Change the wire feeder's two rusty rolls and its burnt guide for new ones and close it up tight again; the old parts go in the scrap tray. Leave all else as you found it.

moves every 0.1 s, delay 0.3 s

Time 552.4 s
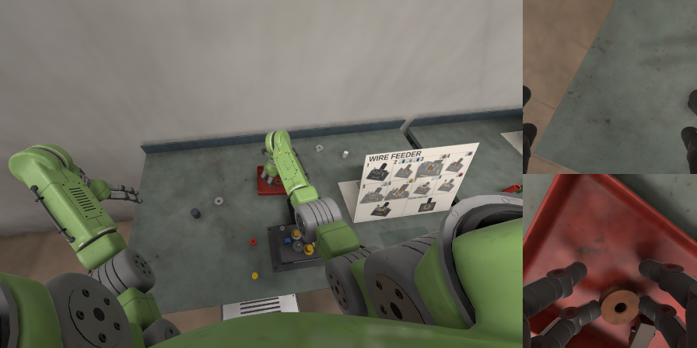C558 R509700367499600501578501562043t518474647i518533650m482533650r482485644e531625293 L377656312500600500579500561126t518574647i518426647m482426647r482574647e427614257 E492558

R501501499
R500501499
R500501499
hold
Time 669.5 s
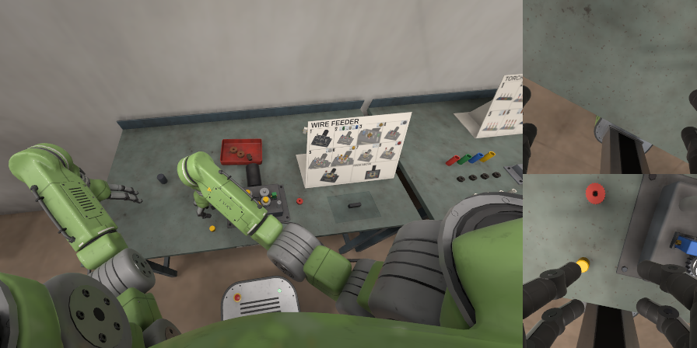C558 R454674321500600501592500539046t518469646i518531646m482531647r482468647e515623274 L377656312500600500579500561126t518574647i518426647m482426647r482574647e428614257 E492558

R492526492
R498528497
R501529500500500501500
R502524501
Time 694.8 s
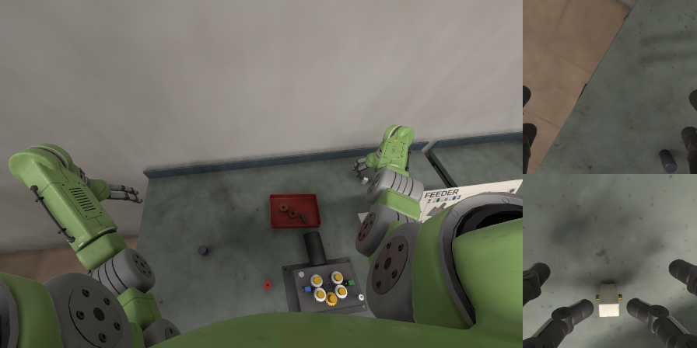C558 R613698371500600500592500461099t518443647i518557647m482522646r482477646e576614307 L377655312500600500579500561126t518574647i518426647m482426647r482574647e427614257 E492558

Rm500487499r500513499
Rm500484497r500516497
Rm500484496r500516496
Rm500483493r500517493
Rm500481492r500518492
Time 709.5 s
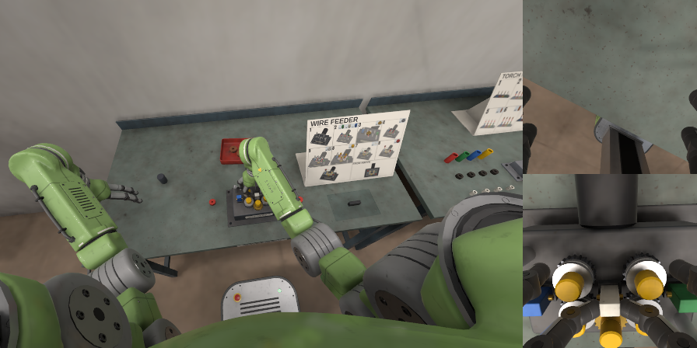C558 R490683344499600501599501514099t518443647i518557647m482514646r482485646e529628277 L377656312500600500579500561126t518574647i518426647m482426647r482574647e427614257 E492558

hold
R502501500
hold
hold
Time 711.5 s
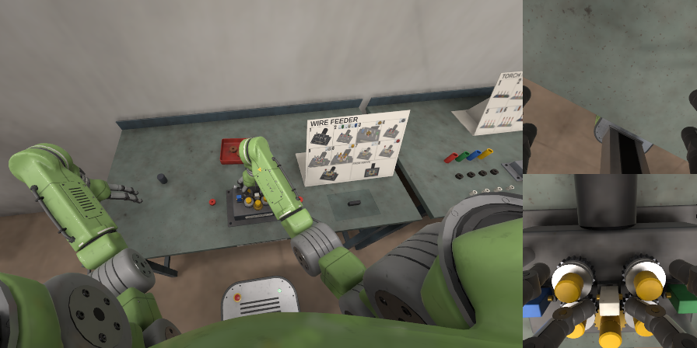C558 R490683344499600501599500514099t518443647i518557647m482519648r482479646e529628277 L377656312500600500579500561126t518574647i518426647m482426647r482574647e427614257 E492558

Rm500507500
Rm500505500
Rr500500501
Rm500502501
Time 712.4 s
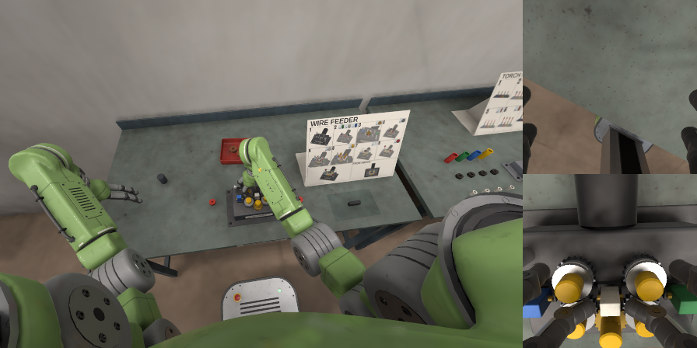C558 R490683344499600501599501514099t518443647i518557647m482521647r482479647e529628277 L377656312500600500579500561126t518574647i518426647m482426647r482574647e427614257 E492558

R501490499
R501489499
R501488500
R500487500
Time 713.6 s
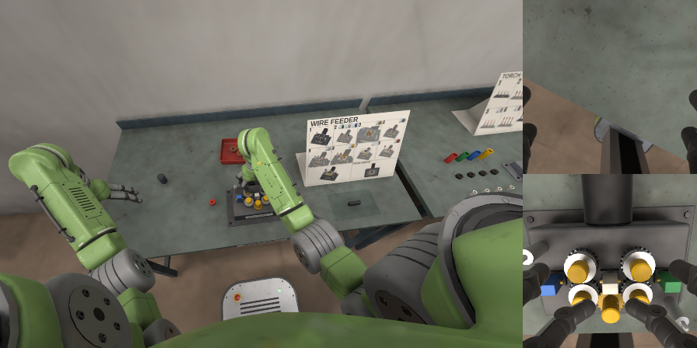C558 R490674344499600501599501514099t518443647i518557647m482521647r482479647e528625278 L377656312500600500579500561126t518574647i518426647m482426647r482574647e427614257 E492558

R534492499499515500500t500512500i500488500
R536495499500517500500t500512500i500488500
R536499499500517500500t500512500i500488500
R535501499500517499500t500505500i500488500
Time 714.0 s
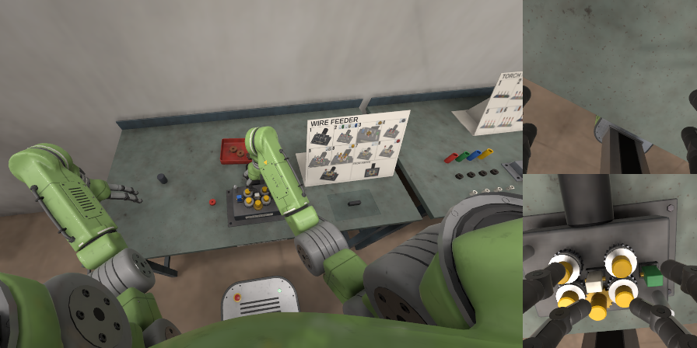C558 R497672344499600501600501503074t518458647i518548647m482526647r482475647e531625276 L377656312500600500579500561126t518574647i518426647m482426647r482574647e428614257 E492558

R534502500500517499500t500505500i500488500
R535502500499517500500t500507498i500492498m500490497r500510497
R535502499499517500500t500503500i500499500m500500499r500500499
R536502500500517499500t500501500i500498500m500499500r500501500
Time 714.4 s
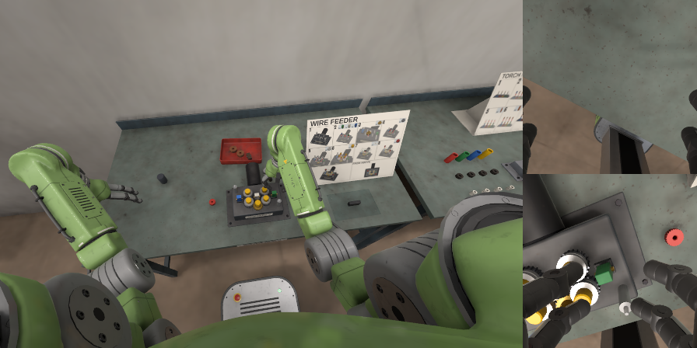C558 R512671345499600501598501478047t518471647i518534647m482526647r482474647e536626273 L377656312500600500579500561126t518574647i518426647m482426647r482574647e427614257 E492558

R536501501500517499500t500498500m500505501r500495501
R536500501500517499500t500499500r500497501
R535500500500517499500
R534500500500517499500
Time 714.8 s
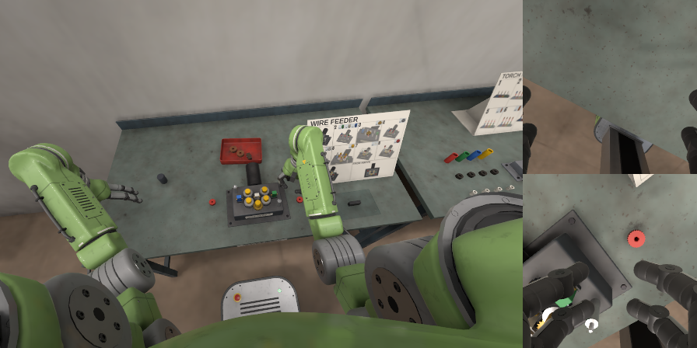C558 R527672345499600501589501454037t518475647i518528646m482523646r482477646e540627271 L377656312500600500579500561126t518574647i518426647m482426647r482574647e427614257 E492558

R534500499500517500500
R534502498500517500500
R535505498500516499500
R536508496500515499500
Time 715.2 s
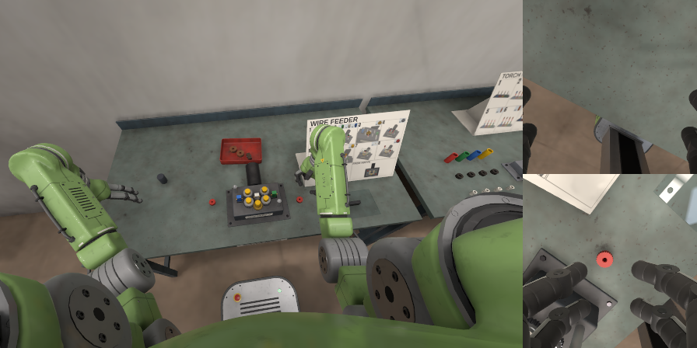C558 R542672346500600501574501432036t518474646i518526646m482526646r482474647e543628271 L377656312500600500579500561126t518574647i518426647m482426647r482574647e427614257 E492558

R536510494500515499500
R538511493500515499500
R539511494501515499500
R538512493501515500500
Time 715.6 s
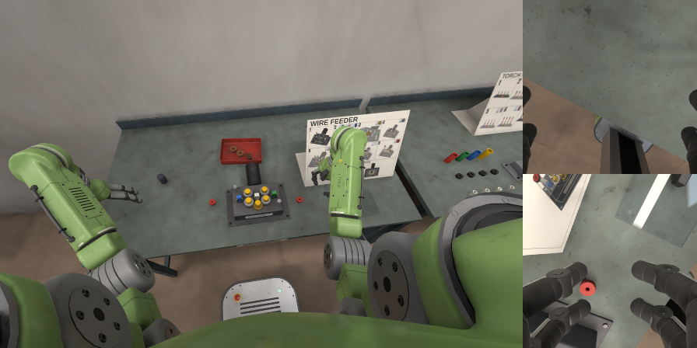C558 R558675345500600500555501417036t518474646i518526646m482526646r482474647e546629271 L377656312500600500579500561126t518574647i518426647m482426647r482574647e427614257 E492558

R538512492500514499500
R537512494500513499500
R536513495500513499500
R533517496500509499500
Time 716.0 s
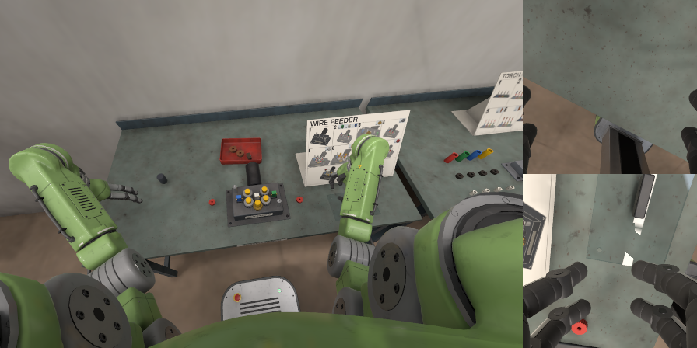C558 R574680343500600501534501406036t518474646i518526646m482526646r482474647e550631271 L377656312500600500579500561126t518574647i518426647m482426647r482574647e427614257 E492558

R528522496500505499500
R518522496
R508519497501501500500
R502510498
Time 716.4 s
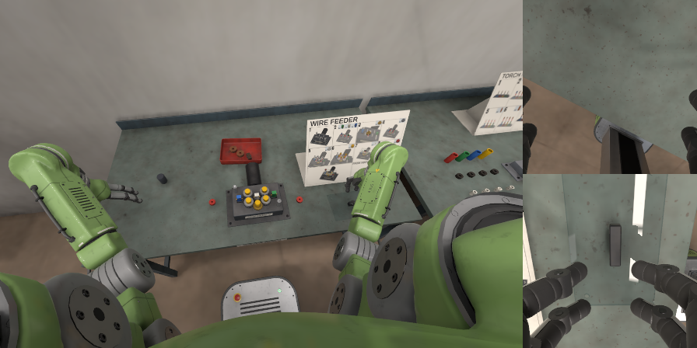C558 R590686341500600500517500402036t518474646i518526646m482526646r482474647e554633273 L377656312500600500579500561126t518574647i518426647m482426647r482574647e427614257 E492558

hold
R500499499500500499500
hold
hold
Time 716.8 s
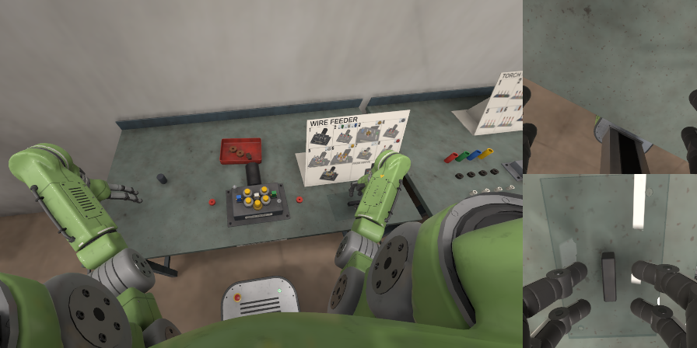C558 R595694340500600501515501401036t518474646i518526646m482526646r482474647e556634273 L377655312500600500579500561126t518574647i518426647m482426647r482574647e427614257 E492558

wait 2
R499500499
hold
R499499498
hold
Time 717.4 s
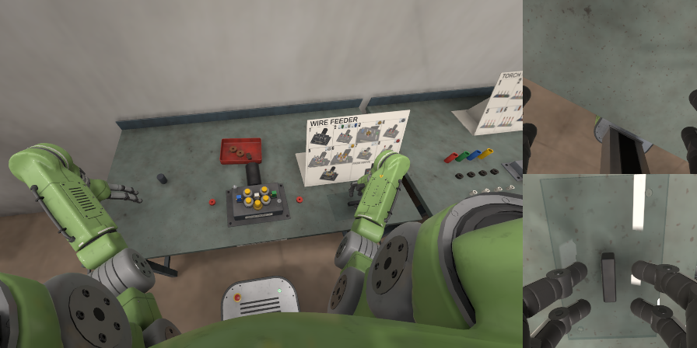C558 R595694340501600500515500401036t518474646i518526646m482526646r482474647e556634273 L377655312500600500579500561126t518574647i518426647m482426647r482574647e427614257 E492558

hold
hold
R500504501500499500500
R499509501500498500500
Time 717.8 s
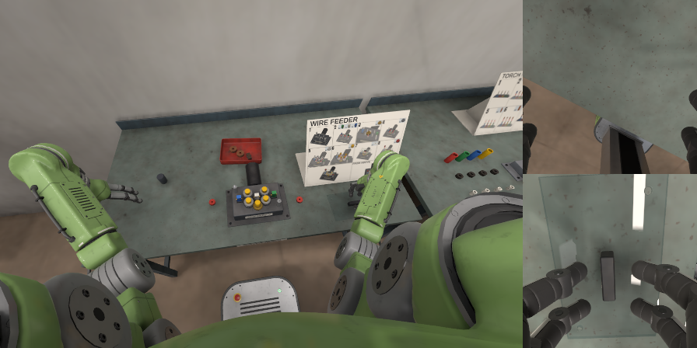C558 R594694340501600501515500401036t518474646i518526646m482526646r482474647e556634273 L377656312500600500579500561126t518574647i518426647m482426647r482574647e427614257 E492558

R499512500
R499511499
R500508499
R501506498
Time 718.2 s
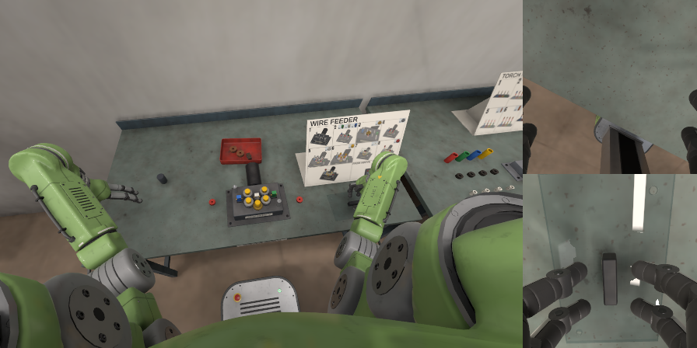C558 R594697340501600500516500401036t518474646i518526646m482526646r482474647e556635274 L377655312500600500579500561126t518574647i518426647m482426647r482574647e427614257 E492558

R500504498
R500503499
hold
hold
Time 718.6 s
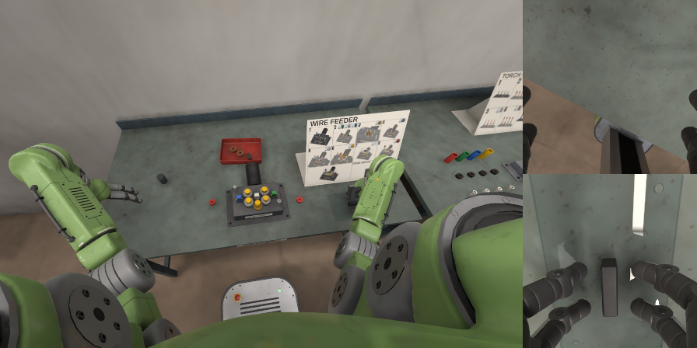C558 R594701340501600500516500401036t518474646i518526646m482526646r482474647e556636273 L377655312500600500579500561126t518574647i518426647m482426647r482574647e427614257 E492558

hold
Rt500505500i500496500m500496500r500505500
hold
Rt500505500i500496500m500496500r500505500
Rt500505500i500496500m500496500r500505500
Rt500505500i500496500m500496500r500505500
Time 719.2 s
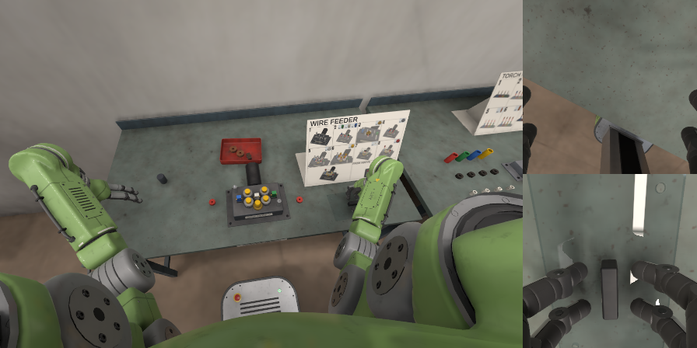C558 R594701340501600500517500401034t518475646i518525646m482525646r482475647e556636273 L377656312500600500579500561126t518574647i518426647m482426647r482574647e427614257 E492558

Rt500505500i500496500m500496500r500505500
Rt500505500i500496500m500496500r500505500
Rt500505500i500496500m500496500r500505500
Rt500505500i500496500m500496500r500505500
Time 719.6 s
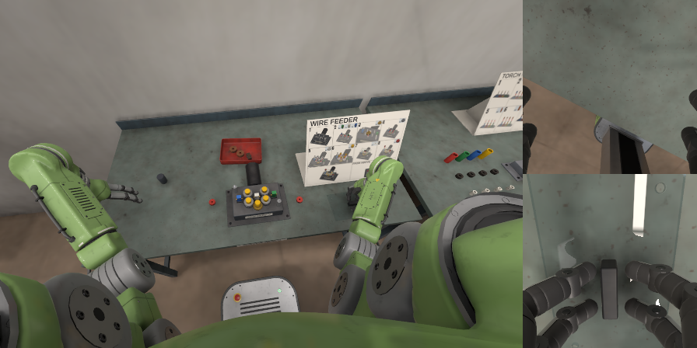C558 R594701340501600500516500401022t518482646i518520646m482520646r482482647e556636273 L377655312500600500579500561126t518574647i518426647m482426647r482574647e427614257 E492558

Rt500499500i500496500m500496500r500505500
Ri500501500m500501500r500502500
Rt500509497i500489496m500489496r500512495
Rt500518492i500477489m500477489r500523487
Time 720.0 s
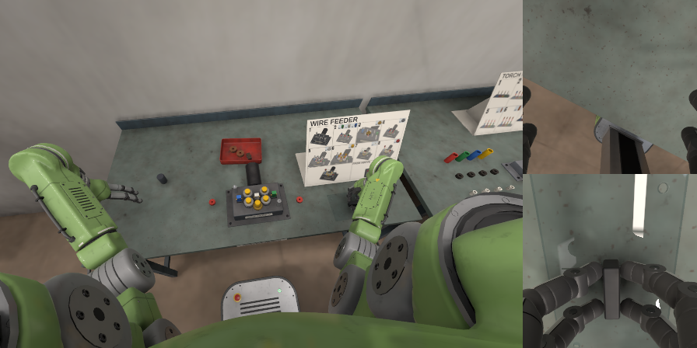C558 R594701340501600500517500401012t518488647i518516646m482516646r482487647e556636273 L377656312500600500579500561126t518574647i518426647m482426647r482574647e427614257 E492558

Rt500523488i500469483m500469483r500531481
Rm500469483
R500495499t500520489r500529483
R499488499
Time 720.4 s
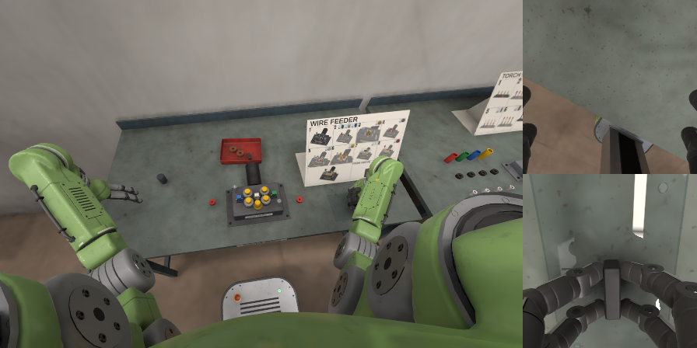C558 R594701340501600500516500401008t518490646i518514646m482514646r482490646e556636273 L377655312500600500579500561126t518574647i518426647m482426647r482574647e427614257 E492558

R500479499
R500470499
R497467499
R492468500
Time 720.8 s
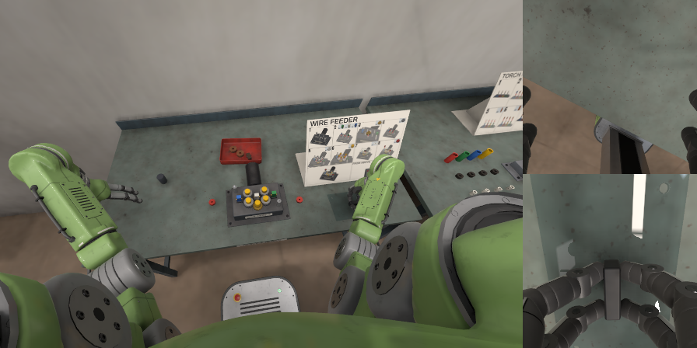C558 R594698340501600500517500401008t518490646i518514646m482514646r482490646e555636273 L377655312500600500579500561126t518574647i518426647m482426647r482574647e427614257 E492558

R485471502
R479474504
R476477505
R475478505
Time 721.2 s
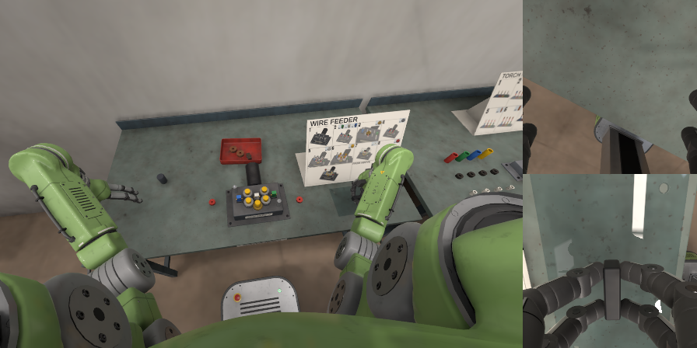C558 R592685340501600501516501401008t518490646i518514646m482514646r482490646e555633273 L377655312500600500579500561126t518574647i518426647m482426647r482574647e427614257 E492558

R473481503
R471485502
R468489502
R466491502500501501500
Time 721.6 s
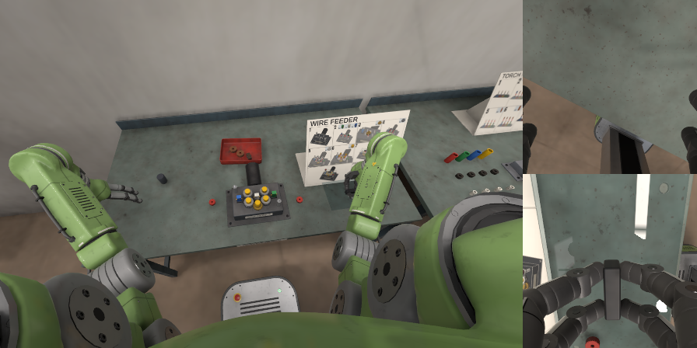C558 R581675343501600501516501401008t518490646i518514646m482514646r482490646e552630273 L377656312500600500579500561126t518574647i518426647m482426647r482574647e427614257 E492558

R466492502
R466492503
R466493503
R467493503
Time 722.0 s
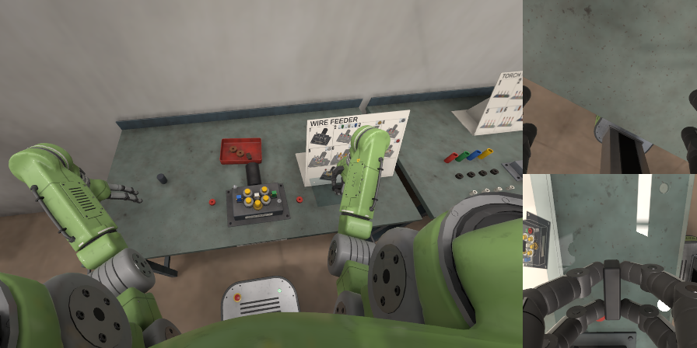C558 R567671344501600501516501401008t518490646i518514646m482514646r482490646e549629272 L377656312500600500579500561126t518574647i518426647m482426647r482574647e427614257 E492558

R467494501
R467495499e493496498
R467498497
R467500497
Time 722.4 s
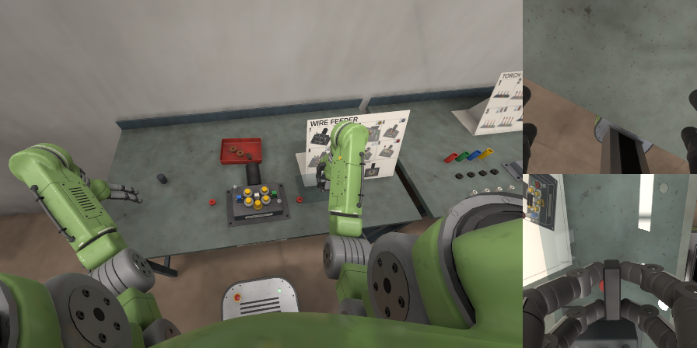C558 R553668345501600501516501401008t518490646i518514646m482514646r482490646e546628271 L377656312500600500579500561126t518574647i518426647m482426647r482574647e427614257 E492558

R467501497
R466500498
R465501498
R465501497
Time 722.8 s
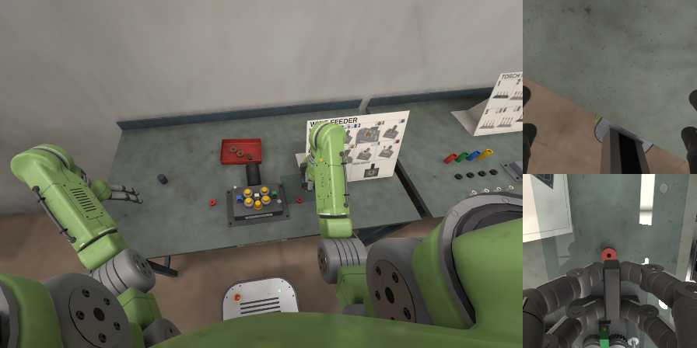C558 R538669344501600501516501401008t518490646i518514646m482514646r482490646e543628271 L377656312500600500579500561126t518574647i518426647m482426647r482574647e427614257 E492558

R467499497
R468498497e492496504
R467498498
R467499498
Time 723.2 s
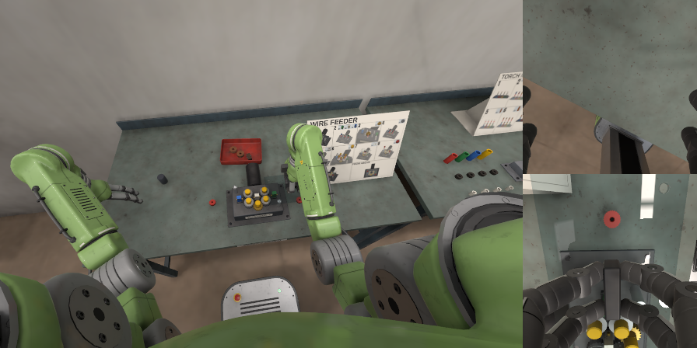C558 R523669344501600501516501401008t518490646i518514646m482514646r482490646e539629271 L377656312500600500579500561126t518574647i518426647m482426647r482574647e427614257 E492558

R468499497
R469499497r500528484
R469501496
R468503496
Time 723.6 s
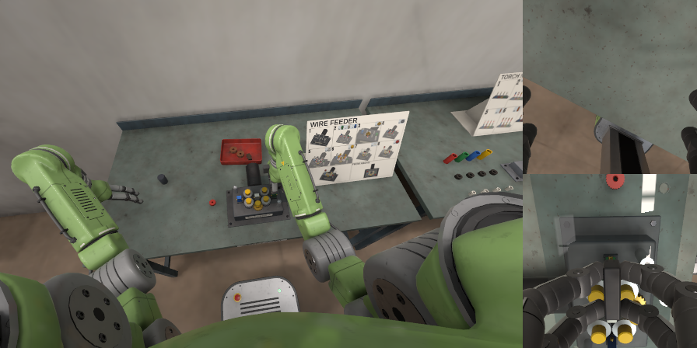C558 R508669343501600501516500401008t518490646i518514646m482514646r482490646e535629274 L377657312500600500579500561126t518574647i518426647m482426647r482574647e427615257 E492558

R473505495
R483506495
R492506496
R498502498
